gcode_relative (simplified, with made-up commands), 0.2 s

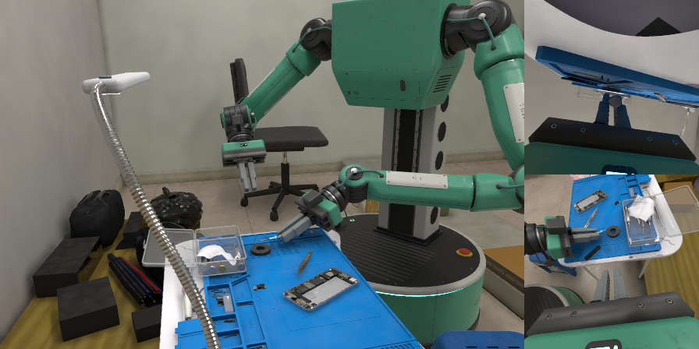R 537 -125 100, 36 59 -72, 85 -53 -1, 8. L 584 32 30, 86 -29 -41, 32 95 -1, 9. Camera 1198 578 410, -68 -68 -28, -70 71 -3

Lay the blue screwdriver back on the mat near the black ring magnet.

T1 G91 G1 X0.0 Y0.0 Z0.0 A0.0 B0.0 C0.0 S9.2
T2 G91 G1 X-0.2 Y-0.8 Z-5.9 A0.4 B0.4 C0.0 S0.5
